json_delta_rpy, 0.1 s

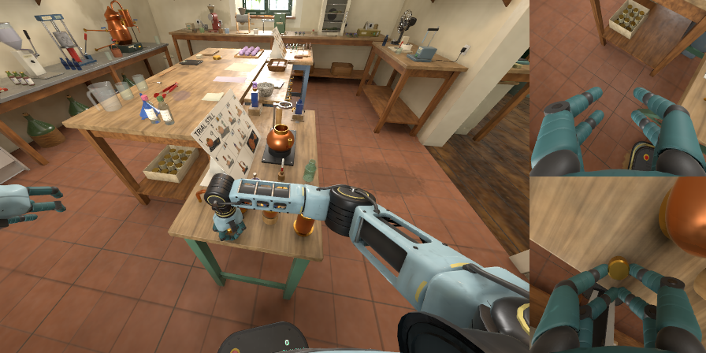R 434 48 17, 0 0 -100, 34 -94 0, 22, tips 19 -18 130, 19 21 131, -19 5 130, -19 -5 130. L 477 482 218, 56 15 -82, 26 -97 0, 40, tips 19 28 131, 19 -28 131, -19 -28 131, -19 28 131. Base. Head -10 45. Camera 133 -12 581, 69 -12 -71, -17 -98 0

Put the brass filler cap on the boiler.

{"right": {"position": {"x": 0.0, "y": -0.1, "z": 0.9}, "grip": 0.06}}
